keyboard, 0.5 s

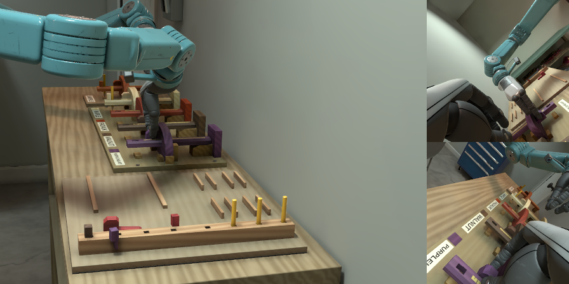R -118 358 1285, 0 100 4, -30 -4 95, 6, tips 16 31 125, 16 59 127, 7 44 64. L -138 260 1449, 19 85 -49, -31 53 79, 5, tips 16 -37 125, 21 -56 125, 4 -57 125. Base. Camera 424, 1 28 96, 100 -4 0

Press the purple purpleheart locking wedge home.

R> f1 z9 thumb -1 -5 0 index -1 9 -1 middle 0 -1 8
